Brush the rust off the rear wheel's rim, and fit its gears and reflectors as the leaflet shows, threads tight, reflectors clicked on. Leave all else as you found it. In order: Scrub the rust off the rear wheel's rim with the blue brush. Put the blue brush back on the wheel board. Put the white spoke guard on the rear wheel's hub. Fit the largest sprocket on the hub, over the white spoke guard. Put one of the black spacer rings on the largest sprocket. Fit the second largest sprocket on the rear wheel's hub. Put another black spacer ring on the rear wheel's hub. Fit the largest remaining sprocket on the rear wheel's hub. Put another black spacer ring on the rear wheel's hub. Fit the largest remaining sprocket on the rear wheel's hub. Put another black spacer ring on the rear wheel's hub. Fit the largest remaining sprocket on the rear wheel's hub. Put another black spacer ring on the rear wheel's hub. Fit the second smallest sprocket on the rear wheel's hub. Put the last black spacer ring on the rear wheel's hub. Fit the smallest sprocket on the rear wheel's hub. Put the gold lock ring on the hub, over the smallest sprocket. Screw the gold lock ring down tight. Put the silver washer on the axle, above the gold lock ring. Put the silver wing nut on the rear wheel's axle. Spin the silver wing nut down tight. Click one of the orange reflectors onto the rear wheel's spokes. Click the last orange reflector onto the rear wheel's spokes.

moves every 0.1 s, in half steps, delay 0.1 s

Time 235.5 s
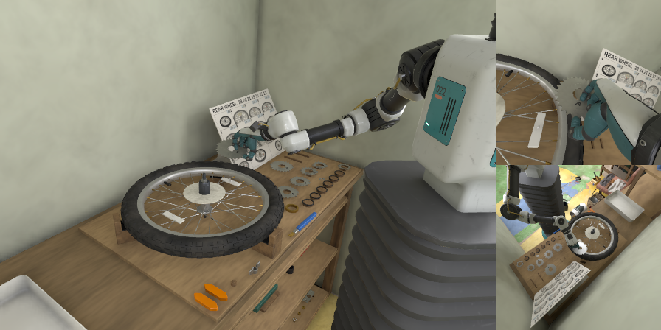C527 R497631531464593504442474577023t516521607i516573608m506545563r490543556l478542551e609591517

R468470422495492510500
R469470420495492510500
R472472421495490508500
R471476419495490508500
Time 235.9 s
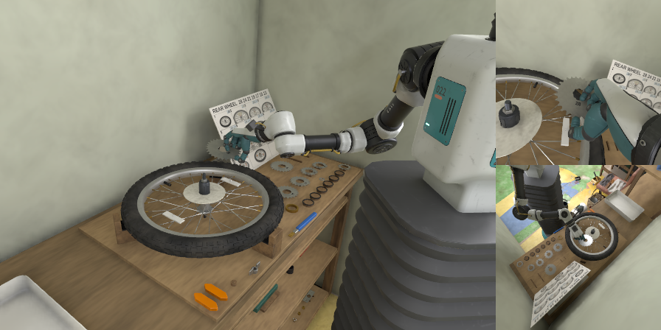C527 R490625515457590500440472575023t516521607i516573608m506545563r490543556l478542551e605604503

R471480419497488508500
R472488416497486508500
R475496419495484508500
R479510424495486510500
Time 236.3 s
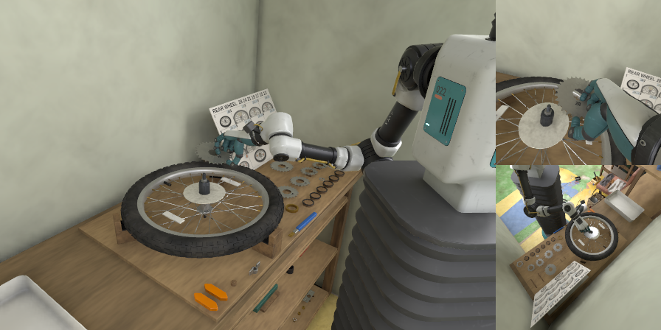C527 R484622498453588492435471570023t516521607i516573608m506545563r490543556l478542551e600613485

R485522437497488508500
R493532460500490504500
R497530482
R500520496
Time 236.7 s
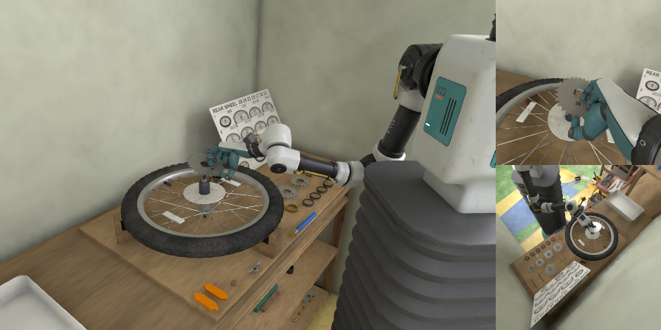C527 R481628487450586487431469565023t516521607i516573608m506545563r490543556l478542551e600616475

R501504497498500501500
hold
hold
hold
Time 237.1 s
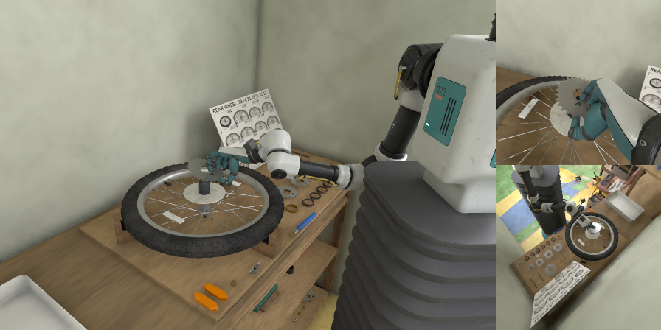C527 R481629486450585486431469565023t516521607i516573608m506545563r490543556l478542551e601617475

hold
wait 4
R499506498503504503500
R497514499507506506500
R499518498
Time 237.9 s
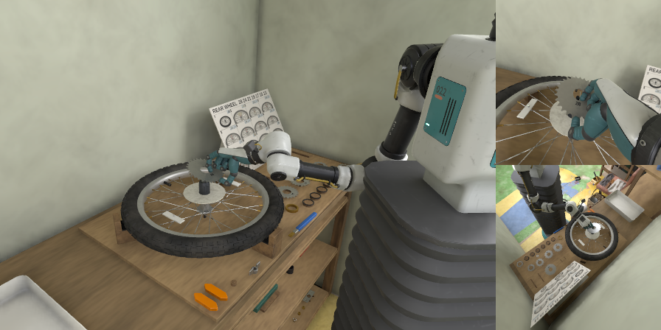C527 R481631487448585489433467566023t516521607i516573608m506545563r490543556l478542551e601617473

R501518497
R501518497
R501518497
R502518499
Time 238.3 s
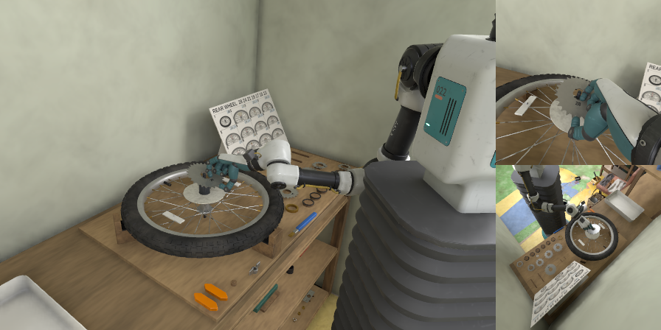C527 R481636487447584490433466566023t516521607i516573608m506545563r490543556l478542551e602617472

R502516499
R499508498
hold
hold
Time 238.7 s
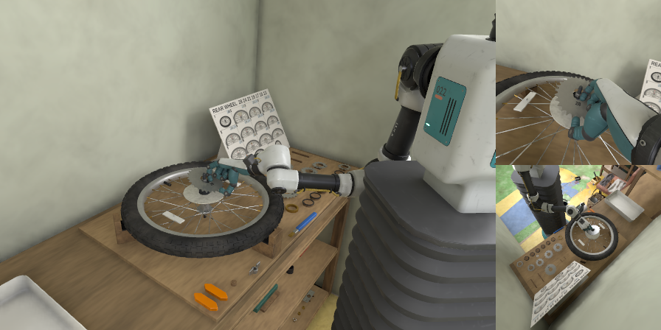C527 R481638487447584490433466566023t516521607i516573608m506545563r490543556l478542551e602617472

R501496497
Rt501504499i501494497
Rt500502500i500498499
Rt500499500i500501500
Rt498497500i499504500
Rt497495501i499506500
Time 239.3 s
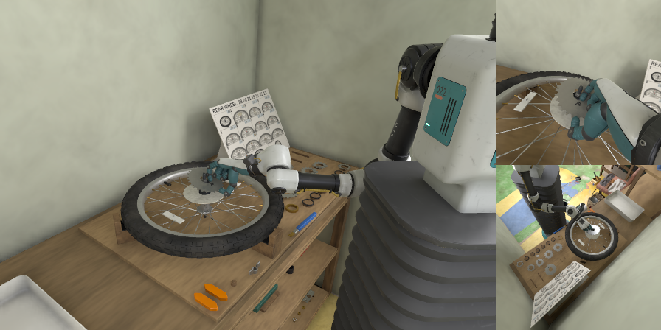C527 R481638487447584490433466566024t516520607i516573608m506545563r490543556l478542551e602617472

Rt498496501m500500501r500500501l500500501
Rt501498500m500499505r500499502l501498503
Rm500500506r500498506l500499503
R499496498i500500499m500500506r500499504l501498505
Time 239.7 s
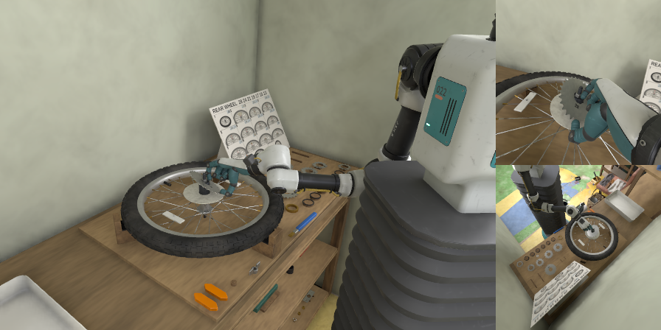C527 R481638487447584490433466566031t515516607i516579608m506544566r490542558l478541553e603617472

R499478498m500500506
R500458500502498499500r500500502l500500503
R501452502504490499500m500499503r500500502l500500502
R499458503507482497500r500500502l500500502
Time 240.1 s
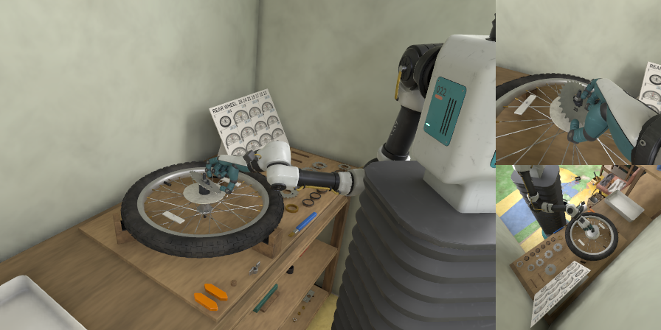C527 R481633487447584490432465565031t516516607i516579607m506544573r490541562l478540557e602617474

R497472503509474496500m500500501r500500502
R496484506511468496500r500500502
R497490508513464495500
R497492508513464495500r500499501
